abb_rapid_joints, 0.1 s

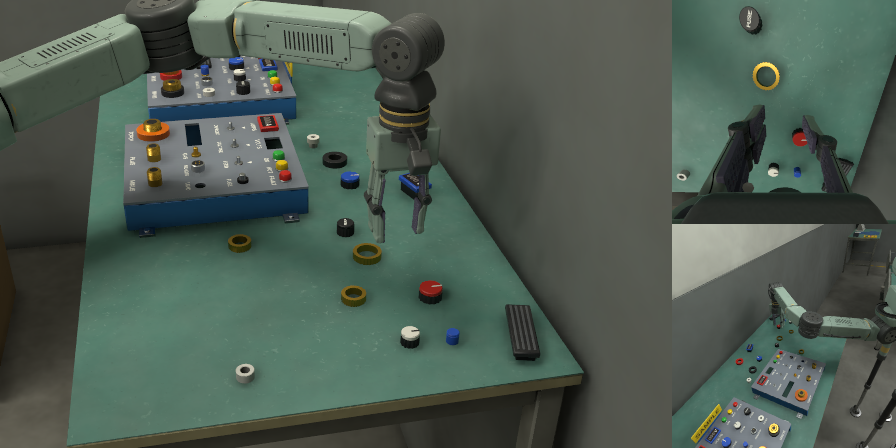R joints -18 99 87 80 81 95 46, 773 -221 86, 0 0 -100, 95 -31 0, 46. Torso joints 618. Base. Camera 220 -1000 664, 43 74 -52, 87 -50 1
MoveAbsJ [-18.4,99.2,86.8,79.6,81.3,95.0,45.9], vmax, fine, tool0;
g_MoveTo 45.6;
Set_torso [618.4];
Set_base [0.0,0.0,0.0];

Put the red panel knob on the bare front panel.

MoveAbsJ [-11.9,98.0,88.5,73.6,82.8,93.6,45.8], vmax, fine, tool0;
Set_base [0.1,0.0,0.0];
